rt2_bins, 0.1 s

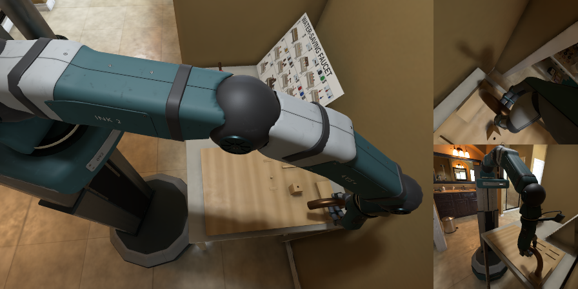R 719 94 143, -18 57 -80, 24 -76 -60, 22, tips 16 30 124, 24 66 125, 7 67 125. Base. Camera 408 -139 772, -10 46 -88, 97 26 2

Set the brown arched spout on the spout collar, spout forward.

0 120 134 138 128 128 126 237 128 128 128 128 128 128 128 128 128 128 128 128
